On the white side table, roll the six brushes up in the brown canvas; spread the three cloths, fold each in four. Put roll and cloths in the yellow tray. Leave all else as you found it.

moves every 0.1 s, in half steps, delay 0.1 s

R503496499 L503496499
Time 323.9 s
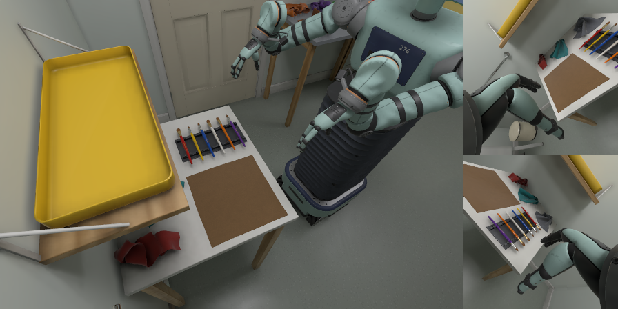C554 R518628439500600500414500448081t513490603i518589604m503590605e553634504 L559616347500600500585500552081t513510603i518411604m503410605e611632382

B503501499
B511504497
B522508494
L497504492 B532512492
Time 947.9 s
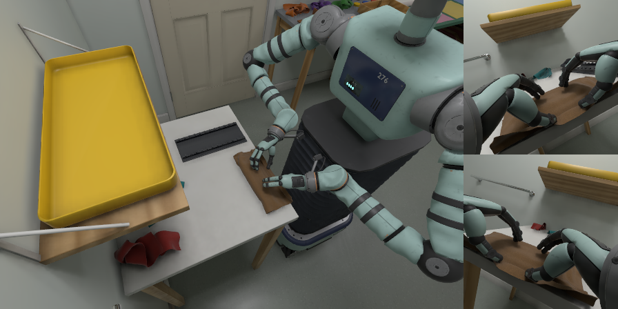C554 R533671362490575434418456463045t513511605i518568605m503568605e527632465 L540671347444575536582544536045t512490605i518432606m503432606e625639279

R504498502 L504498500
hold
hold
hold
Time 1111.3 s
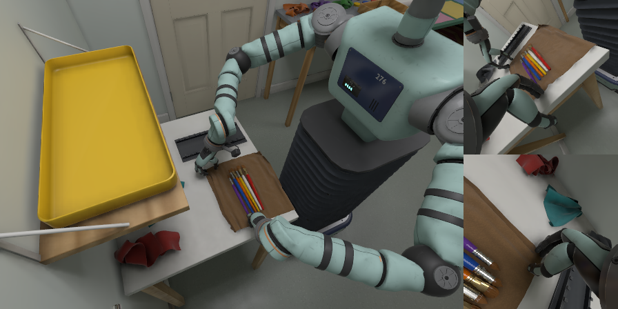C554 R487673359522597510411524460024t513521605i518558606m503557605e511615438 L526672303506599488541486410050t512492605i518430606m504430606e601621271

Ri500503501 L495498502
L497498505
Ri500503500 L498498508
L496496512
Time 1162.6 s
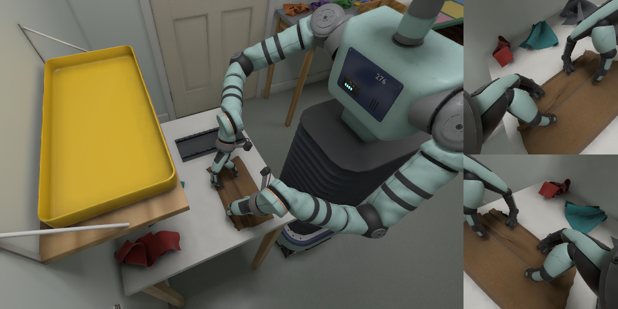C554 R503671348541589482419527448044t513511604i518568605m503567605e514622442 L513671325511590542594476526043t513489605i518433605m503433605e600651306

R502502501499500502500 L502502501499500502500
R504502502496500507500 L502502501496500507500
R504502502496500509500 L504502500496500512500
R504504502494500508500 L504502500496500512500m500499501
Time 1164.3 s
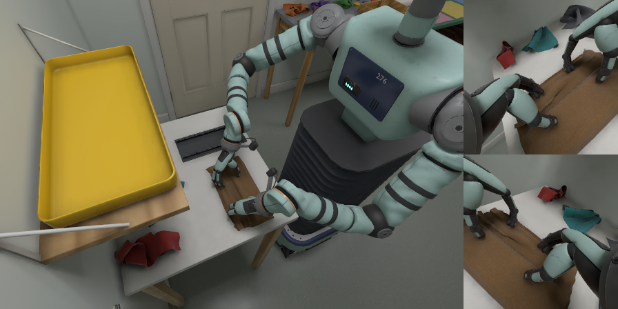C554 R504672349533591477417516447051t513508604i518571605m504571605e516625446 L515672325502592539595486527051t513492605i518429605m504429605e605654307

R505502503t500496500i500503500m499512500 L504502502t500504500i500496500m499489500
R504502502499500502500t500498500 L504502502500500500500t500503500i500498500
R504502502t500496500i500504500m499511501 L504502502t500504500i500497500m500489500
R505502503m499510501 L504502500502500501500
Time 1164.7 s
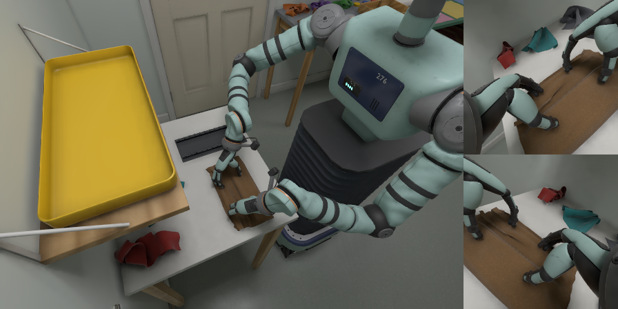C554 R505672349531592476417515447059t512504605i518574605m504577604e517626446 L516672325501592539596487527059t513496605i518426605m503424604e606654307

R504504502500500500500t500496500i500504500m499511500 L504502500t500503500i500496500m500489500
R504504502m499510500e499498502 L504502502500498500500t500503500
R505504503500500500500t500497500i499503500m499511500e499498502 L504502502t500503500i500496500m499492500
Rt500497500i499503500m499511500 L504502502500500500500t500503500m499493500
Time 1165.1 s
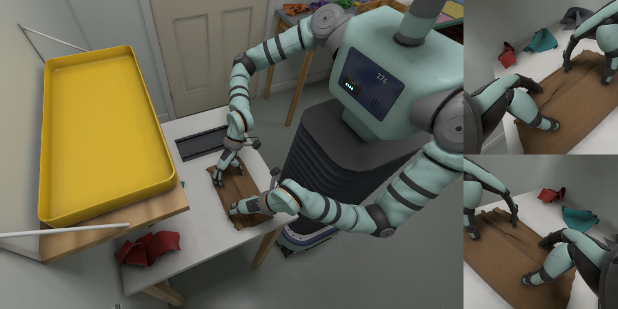C554 R506672350530592475416513447067t512500605i518578605m504582605e517626447 L516672326500592539595489528068t513499605i518422605m504417604e608655308

R504504502498502499500t500497500i500503500 L504502502t500503500i500497500m498493501
R504504502t500497500i500503500m499510500 L504502502500500500500t500503500i500497500
R504504502500500500500t500497500 L504502502500500500500t500503500
R504504502 L504504500500500500500
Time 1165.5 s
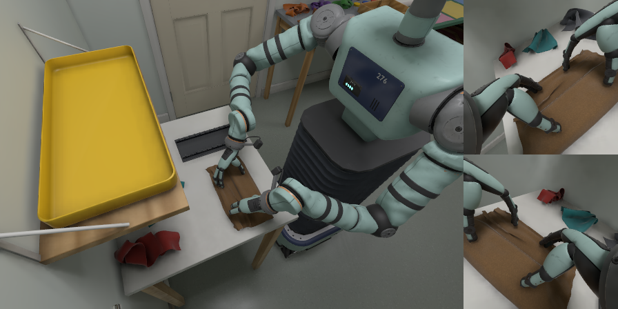C554 R506672350529592474416512448076t512497604i518582605m504587605e517626448 L517672326498592538596490528075t513503605i518418605m504413605e609655308

Rm498504500 Lm499498500
R502504501m498503500
Rm498501500 Lt500499500i499502500m499497500
Rm498500500 Lt500493501i499505501m499501500
Rm498499500 Lt500488501i499508501m499504500
Rm498498500 Lt500488501i500508501m499505500
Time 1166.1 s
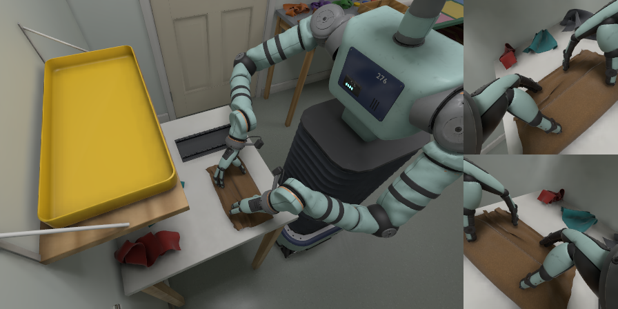C554 R507672350529592474416511447078t512495604i518583605m504589605e517627449 L518672326498592538596491528075t513503605i518419605m504412605e610655308

Rt500503500i500498500m499498500 Lm499505501
R500504500m499494501 L500502500502500496500t500493500i500505500m499507501
R498504499502500496500t500505500i500496500m500493501 L497500501503500495500t500494500i500505500m499507501
R496502498503500495500t500503500m499493501 L496502500501500494500t501494500i500505500m499508501
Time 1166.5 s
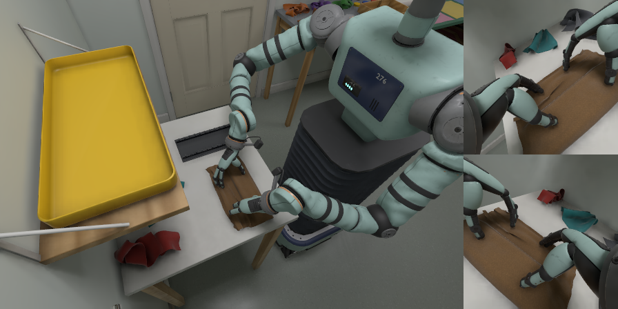C554 R506672350529592474416511447075t512497605i518581605m504587604e517627448 L517672326498592538596491528058t513491606i517427606m505414605e610655308

R496502498504500496500t500504500i500496500m499493501 L496502498501500494500t501494499i500505499m499508500
R499504497504500496500i500497500m499494501 L496502498503500495500t500494498i500505499m499508500
R499504497503500495500t500504500i500496500m499494501 L496502500503500495500t500494498i500506499m499511500
R498504499503500495500i500497500m499494501 L496500500502500492500i500506499m499510500
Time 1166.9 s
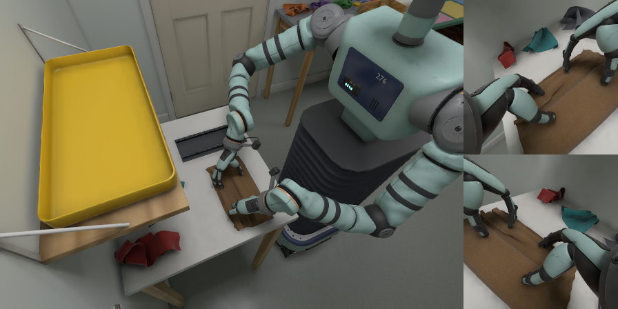C554 R505672349530592475416514447066t513501605i518577605m505583604e517626447 L516672325501592539595488527044t513484605i517434606m505420605e607654308

R498504499503500495500t500505500i500496500m499494501 L496500498t500499500i500504500
R499504497503500495500i500497500m499494501 L496500498503502495500t500503500i500499500
R499504497503498495500t500504500i500495500m499494501 L496500498t500506501i500495501m499503501
R499504497504498496500t500504500m499494501 L496500498500500496500t499509500i500492500m499501501
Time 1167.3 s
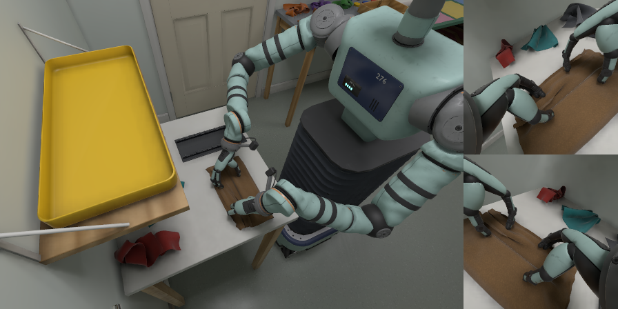C554 R504672349532591476416516447057t513506605i517573605m505578605e516625446 L515672325504591540595484527035t513481604i517439605m504430604e605653307

R499504497504500496500t500504500i500495500m499492501 L496498498501500494500t500505500i500496500m499502501
R499504497503500495500t500504500m499495501 L495500497503500495500t500503500m499502501
R499504497503500495500t500503500m499495500 L495500497502500496500i500501500
R500504500501500498500m499495500 L498500499500500500500
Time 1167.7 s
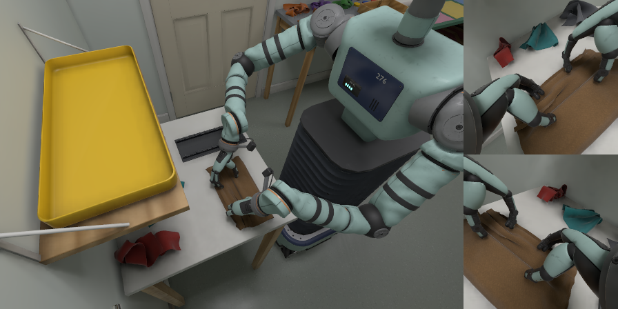C554 R503672348534591478417518447048t513510605i517568605m505573605e515624444 L513672325507591541594480526042t513488604i517433605m504434605e602652307

R504504502499500502500m499495500 L502500501497500505500
R505504503498500504500t500502500i500497500m499500501 L504502500498500508500t500499500
R504504502498500504500t501507499i500494499m499499500 L504502500498500508500m500497501
R504504502498500504500t501513498i500491499m499498500 L504502502496500507500
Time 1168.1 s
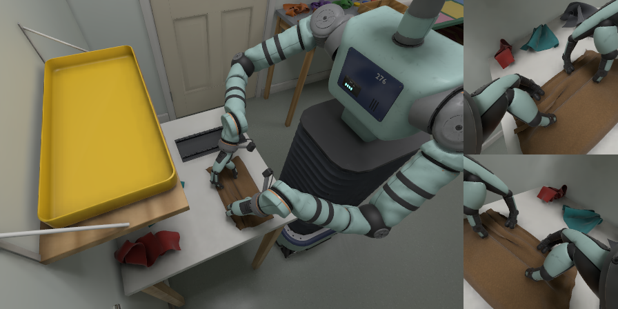C554 R502672348533591477417517447043t513512605i517567605m504568605e516624445 L513672325505591540595484526041t513488604i517433605m503436605e603653307

R504504502496500503500i500492499m499497500 L502504501497500505500m500496501
R504504502496500503500t500506500m499497501 L502504501499500506500
R502504501497500505500t500501500i500498500m500497501 L502504501498500508500m499495502
Rt499499501
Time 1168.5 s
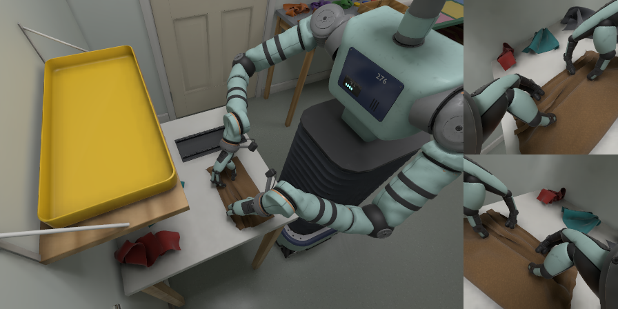C554 R503672348530592475417513446027t514522603i517557604m504566604e516626446 L513673325500592539596489527041t513488604i517433605m504436605e606654307

Rm500498500 Lm499494502
Rt499499500
Lm500493502
Rt499499500 Lm500492502
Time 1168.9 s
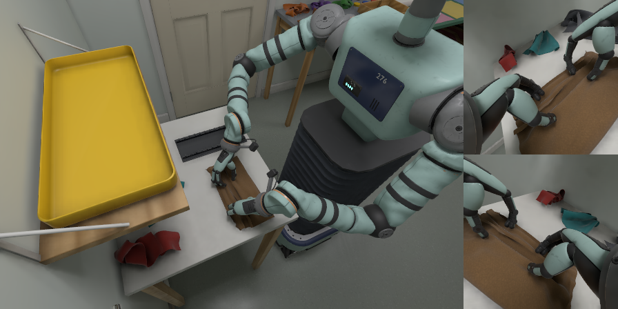C554 R503673348529592474416511446027t514521604i517557605m504564605e517626446 L513673325497592538596492527041t513488604i517433605m503436605e607654307

Ri500501501
Rt499499501 Lm499491502
hold
Lm499490502
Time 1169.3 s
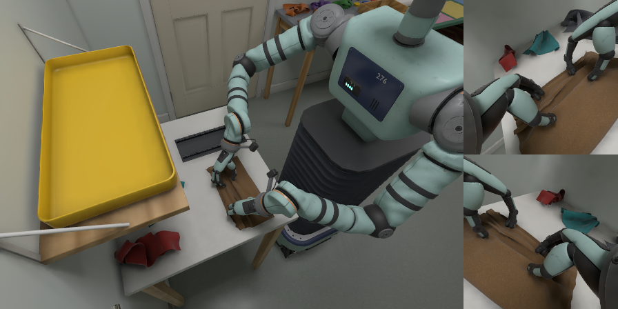C554 R503673348529592474416511446028t514520604i517558605m504564604e517626446 L513673325497592538596492527041t513488604i517433605m504436605e607654307

hold
Rm500499501
Ri500499500 Lm499490501
hold
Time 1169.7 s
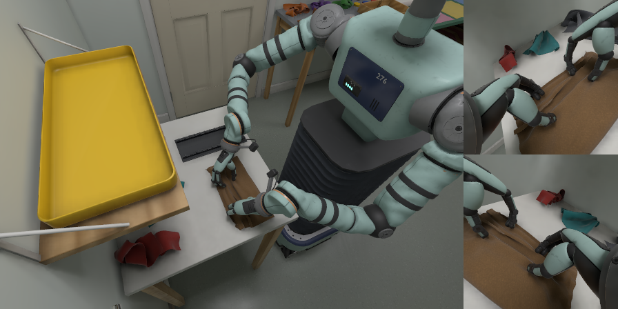C554 R503673348529592474416511446028t514520605i517558605m504563604e517626446 L513673325497592538596492527041t513488604i517433605m503434605e607654307

hold
Lm499492502
Rt499501500
Lm499493502
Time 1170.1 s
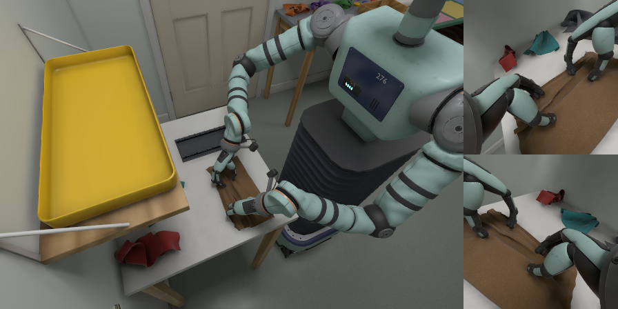C554 R502673348528592474416511446028t514520605i517557605m504563605e517626446 L513673325497593538596492527043t513488604i517433605m503432605e607654307

Rm499499501
Lm499494502
Ri500499500
Rm500499500
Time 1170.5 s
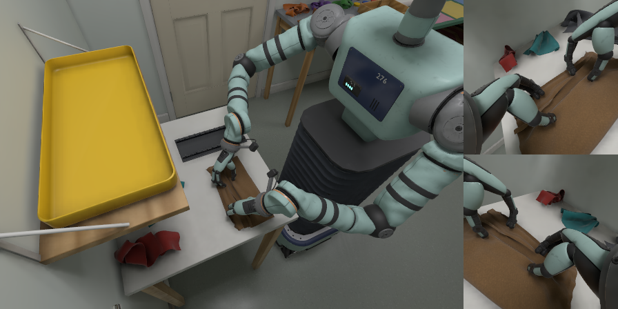C554 R502673348528592474416511446027t513520605i517557605m504562605e517626446 L513672325497593538596492527042t513488604i517433605m503432605e607654307

hold
Rm500499500 Lm499494501
Lm499495501
hold
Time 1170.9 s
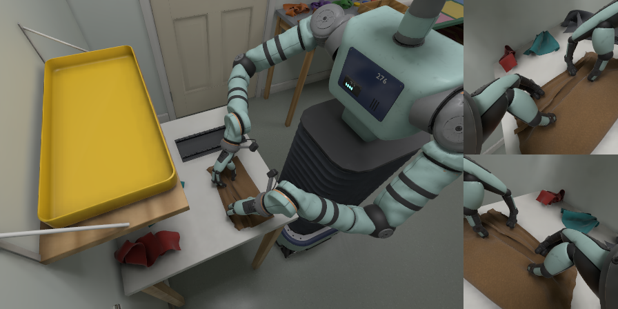C554 R503673348528592474416511446026t513520605i517556605m504562605e517626446 L513672325497593538596492527042t513488604i517433605m503432605e607654307

hold
Lm499495502
hold
hold
hold
Lm499496501
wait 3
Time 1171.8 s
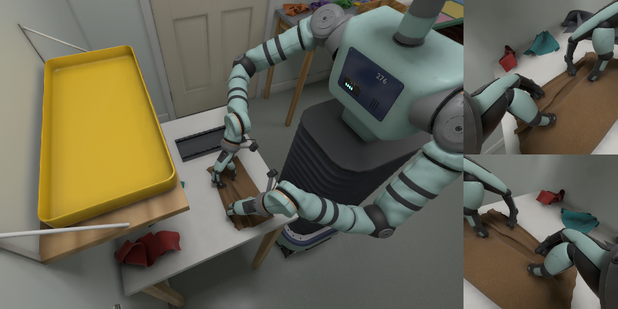C554 R503673348529592474416511446026t513520605i517556605m504561605e517626446 L513672325497593538596492527042t513488604i517433605m503433605e607654307

hold
hold
Lm500497501
hold
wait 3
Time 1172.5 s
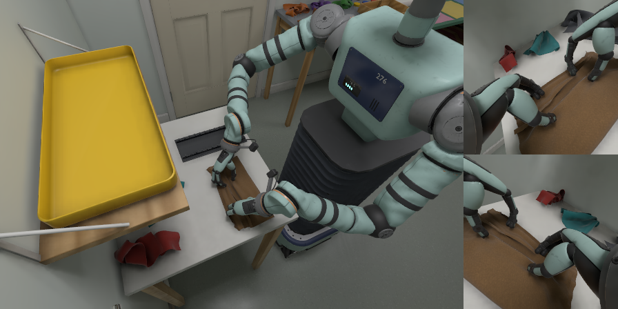C554 R502673348529592474416511446026t513520605i517556605m504561605e517626446 L513673325497593538596492527042t513488604i517433605m504433605e607654307

Lm499497502
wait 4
Lm499497501
hold
Lt500502500i500499500m499496501
R504502502t500499500i500502500m500501501 L504504502
R505502503i500503500m500499501 L505504503t500502500i500498500m499495500
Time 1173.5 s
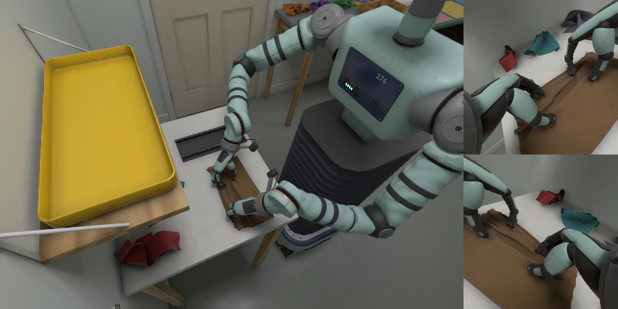C554 R503673348529592474416511446026t513520605i517556605m504561605e517626446 L513672325497593538596492527042t513488604i517433605m504433606e607654307

R505502503t500492500i500509500m500505501 Lt500502500i500498500m499494500
R505502503500500500500t499497500i500503500m499499501 L505504503t500502500
R507502504t499492500i500507500m499505501 L506504501t500504500i500497500m499493501
R505502503500502500500t499496500i500501500m499502501 L506504501500498500500t500503500i500498500
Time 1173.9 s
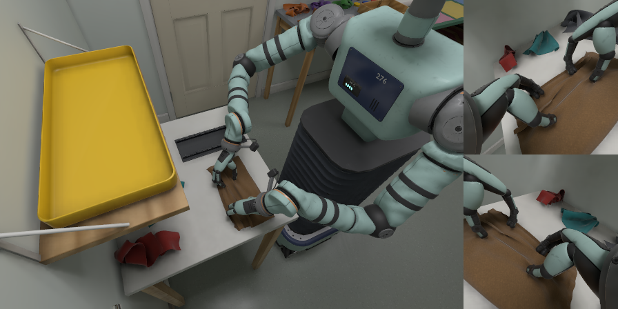C554 R503673348528592474416510446034t513516605i517562606m504563605e517626447 L514673325497593538596492527047t513490604i517431605m503430605e607654307

R505504503t499490499i500507499m499508500 Lt500504500i500497500m499493501
R505504503500500500500t500495500i500501500m499505501 L504504502
R505504503t500491499i500506500m499510500 L504504502t499504500i500497500m499492501
Ri500502500m499509501 L504504502m499493501
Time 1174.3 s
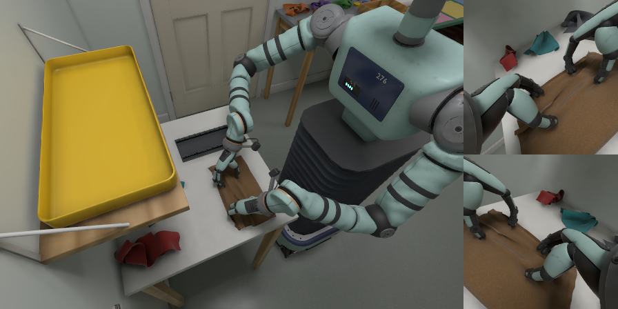C554 R504673349527592473416510447044t513510604i517567605m504566604e517627447 L515673325496593538596493527053t513493604i517428605m504427605e608655308

R504504502500500500500t499489499i500508500m499515500 L506504501t499504500i500497500m499492501
R505504503t499493500i500503500m499512501
R505504503t499490499i500507500m499516500 L504506502500500500500t500505500i500497500m499492501
R504504502500500500500t498494500i500504500m499513500 L504506502m499492501
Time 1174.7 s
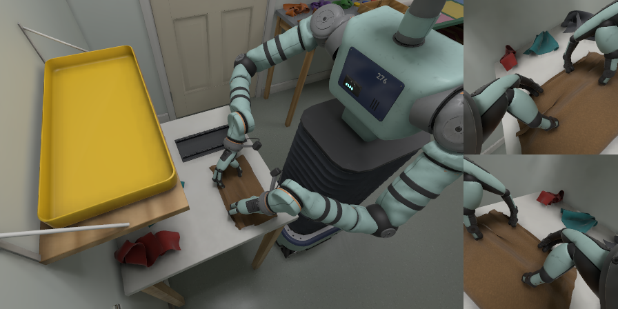C554 R505672349527592473416509447059t514501604i517573605m503574604e518627448 L515672325496593538596493527059t513496604i517425605m503424605e609655308

R504506502t498494500i500505500m499514500 L504506502t499504500i500497500m499491500
R502506501500502500500i500503500m499512500 L504506502t499504500i500497500m499491500
R502504501t500502501i500503500m499511501 Lt500502500i500497500m498490500
R504504502i500503500m499511500 L502504501t500502500i500497500m498490500
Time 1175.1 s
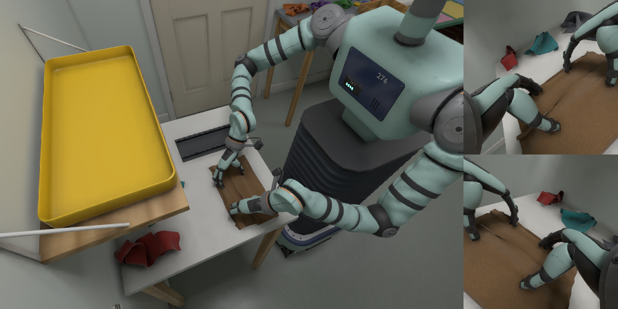C554 R505672349526592472415508447073t512494604i518578605m504581604e518628448 L516673326495593537596494528068t513501604i518422605m504421605e610655308

R504506502500500500500m499509500 L504504502503500499500m498490500
Rt501500500i500503500m499509500 Lt500502500i500497500m498490500
R502506501m498506500 L504506502501500498500t500501500m499492500
R504506502t500498500i500503500m498506500 Lt500502500i500497500m499493499
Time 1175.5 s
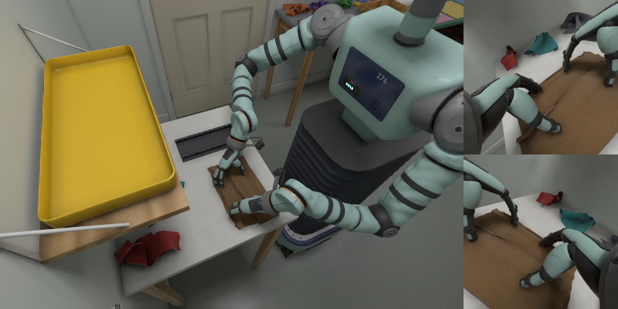C554 R506672350525593472415507447076t513496604i518581605m504588605e519628449 L517672326494592538596495528074t513504604i518419605m503415605e611656308

R504506502m498504500 L504504502
R504504502501500498500 Lm498496500
Rm498501501 L502504501
Rt500504501i500498501m499499501 Lm498499501
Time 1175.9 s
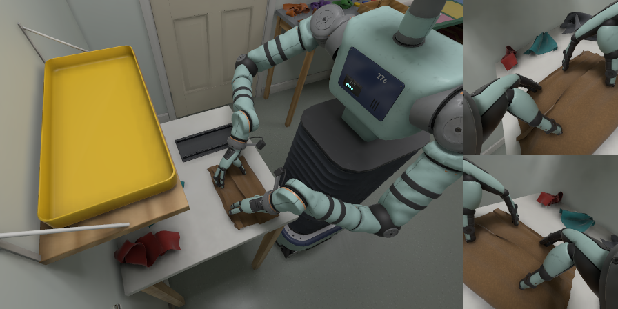C554 R507673350524593471415506447081t513494604i518584605m504590605e519629450 L517673326494593537596495528080t513506604i518416605m504411604e612656308

Rt500509502i500495501m499495501 Lm498500501
Rt500515502i500491502m499493501 Lm499502501
Rt500514501i500492501 Lt500499500m499499500
Rm499493501 Lt500494501i500504501m500502501
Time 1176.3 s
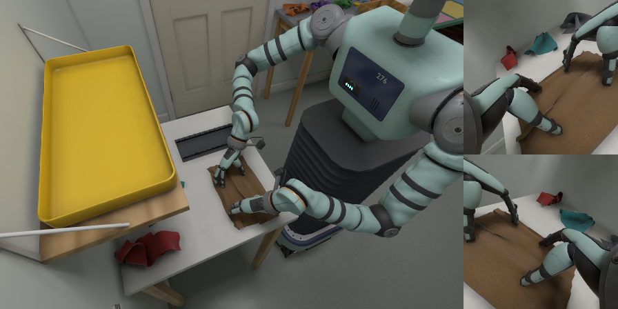C554 R507672350524593471415506447072t513500606i518579607m504590605e519629450 L518673326494593537596495528080t513506604i518416605m504411605e612656308

Rt500505500 Lt500489502i500507501m500504501
Ri500499500m499493501 Lt500487502i500508501m500506501
Rt500502499i500499499m499493501 L501504503501500498500
Rt500500499i500500499 Lt500495500m499505501
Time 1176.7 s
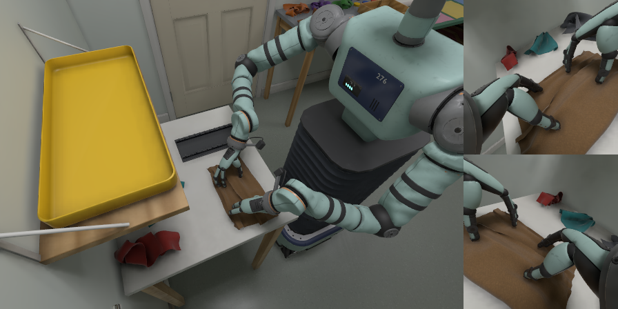C554 R506673350524593471415506447059t513510606i518574607m504589605e519629450 L517673326494593537596495528068t513497606i518422606m504411605e612656308

Rt500497499i500502499m499494501 Lt500501500i500499500m499504501
Ri500501499m499493501 Lt500504499i500497500
Rm499492501 Lt500506499i500497499m499503501
Rt500497500i500501500m499493501 Lt500505499i500497499
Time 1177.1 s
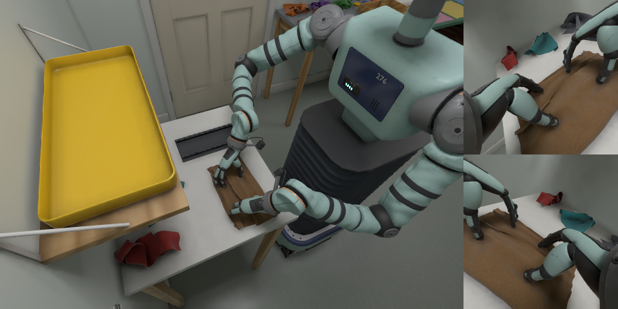C554 R506673350524593471415506447060t513508605i518575606m504587604e519629450 L517673326493593537596496528064t513494606i518423607m504412605e612656308

Ri500501500 Lt500505499
hold
Rt500498500
hold
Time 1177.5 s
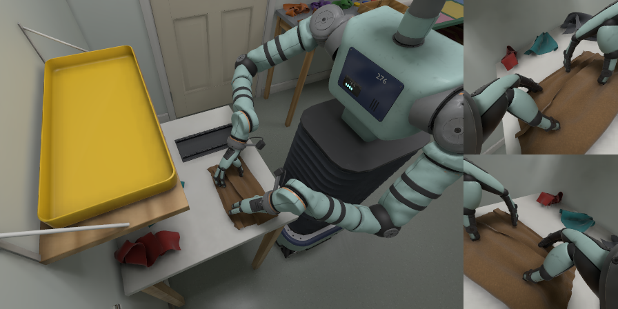C554 R506673350524593471415506447062t513506605i518575606m505586605e519629450 L517673326493593537596496528071t512500605i518420606m504412605e612656308

Ri500501500 Li500499500
Lt500501500
Rt500498500
R502504501502500496500 L502502501503500495500
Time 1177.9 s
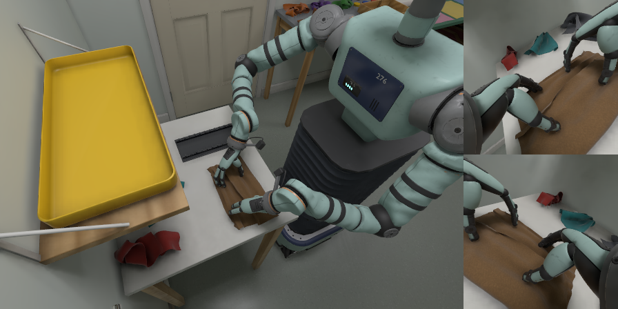C554 R506673350524593471415506447063t513505605i518576606m505586605e519629450 L517673326493593537596496528073t513501605i518419606m504412605e612656308

R502502501504500493500 L502500501503500490500
R503500499505500489500 L501500503504500488500
R503500499506502487500 L499498502504500487500t500504500i500497500m499505501
R503500499508502488500t500491499i500507500m499499501 L500498500504500487500m499506501
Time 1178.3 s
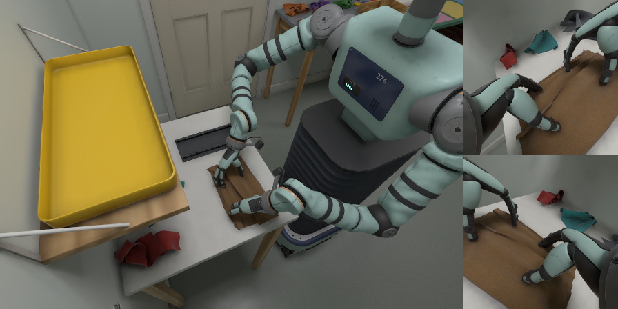C554 R506672350527592473415510447065t513503605i518576606m505585604e518628449 L517672326497592538596491528074t512501605i518419606m505411605e610655308

R502500501508500488500m498498501 L500498500504500487500m499507501
R502500501506500487500i500506499 L500498500504500487500m498508501
R501500498506500487500 L500498500504500487500m498508501
R501500498508500488500t500502500i500498500m498495501 L500500500504500488500t500497500i500503500
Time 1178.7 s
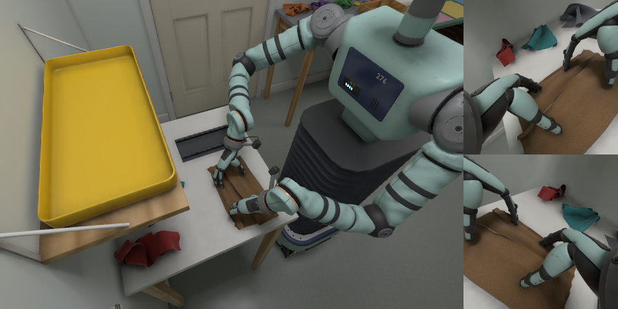C554 R506671350534591476416518449076t513496605i518583606m505586604e516625447 L517671326505591541594483528078t512505605i518416606m505414605e606654308

R499502497507498490500t500505501m499497501 L497500501503502490500t500497501i500502501m499502501
R496504498506498492500t500510501i500495501m499495501 L496502500503502490500t500493502i500505501m499502501
R496506498504498491500t500514501i500492501m499494501 L496504500t500488502i500508501m499504501
R496506496504496491500t500509501i500495501m499495501 L496504500501502494500t500492501i500506501m499502501
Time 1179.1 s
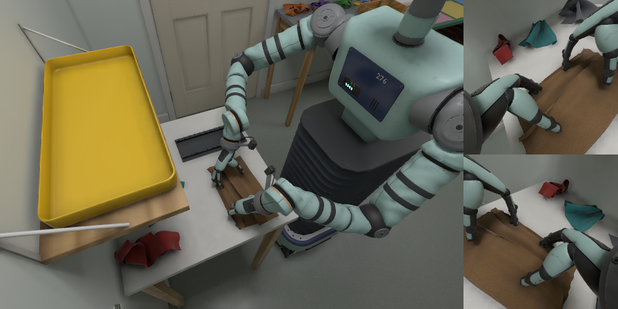C554 R505671349539590481418525449070t513499605i518581606m505583604e515623444 L516671326511590542593476527072t512502605i518418606m504419605e602652307

R496506496506496492500t500509500i500494500m499494501 L494504499502502492500t500491500i500505500m500503500
R497506496506496492500t500503500i500497500m499496501 L494504499504502493500t500499499i500500499m500501500
R497506496505496489500t500506499i500495500m499496501 L496504498504502493500t500496499i500503499m500501500
R497506496505498489500t500502499i500497499m499497501 L496504498502502492500t500499499i500501499
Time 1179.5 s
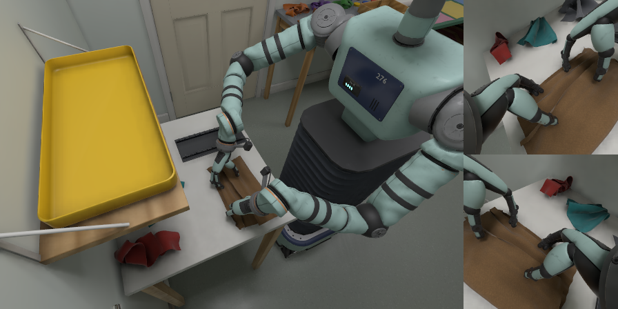C554 R504671348543589484420530447052t513511606i518573606m505577604e514622442 L515671325515589543593473525054t513492606i518426607m504424604e600651306

R497506496506498492500t500506499i500494499m499496501 L494504499t500494499i500505500m499502501
R496506498506496492500t500505499i500494499m499495501 L494504499503500495500t500497499i500503500m499502501
R495506497504496491500t500511498i500491499m499493501 L494504499504500493500t501492499i500507500m499504501
R496506496504496493500t500507498m499494500 L496504500502502492500t500494499i500507499m499505501
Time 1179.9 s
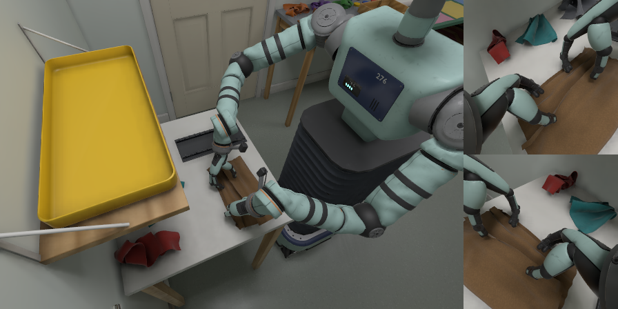C554 R502671348549587488423536447040t513516605i518567605m505569604e513620438 L513671325518588544592469524046t513488605i518429606m504428604e597649306

R496504496505498494500t501510498i500491499m499494500 L496504500502502492500t501490498i500510498m499506500
R496504498505498494500t500496501i500498500m499500501 L496502498t500489497i500511498m499507500
Rt500496501i500501500m499503502 Lt500504500i500499500m499501501
Rt499494501m499501502 Li500496501m499499502
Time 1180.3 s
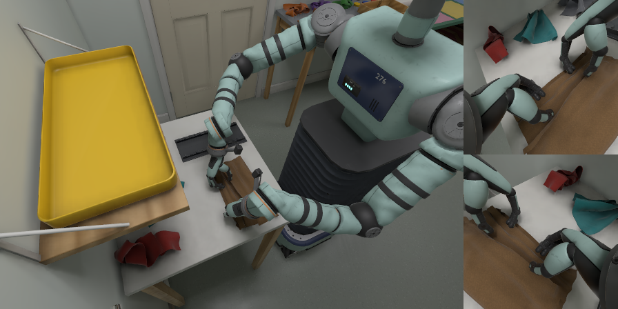C554 R501672347553585492426541446022t513525603i518558605m504559603e513619435 L512672324522587544591465523027t513478603i518440604m504437604e594648306

Ri500501501m499501503 Lm500497503
Lm500496502
Rm499503502
Lm499495501
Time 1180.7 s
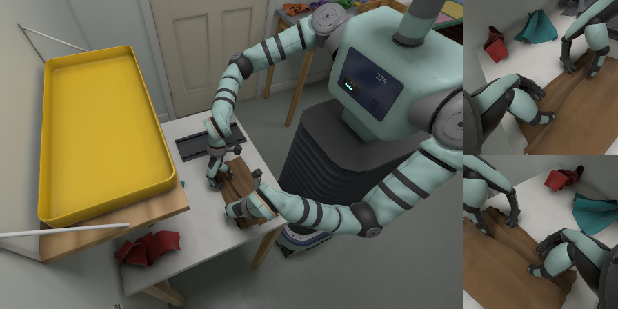C554 R501672347553585492427541446028t513519604i518561606m504557605e513619435 L512671324522587544591465523035t513485604i518436605m504438605e594648306

Ri500497500m500502502 Lt500499500i500502500m499499501
R500502500501502498500t500504501i500493500m500497501 L501502503t500498500m500500501
R498504499501504498500m500496501 L499502502499498502500t500493499i500504499m500501500
R498504499500506500500t500504500 L499502502500496504500t500497500i500502500
R498502499500506500500i500497499 L499502502500494504500t500497500i500503500m500500501
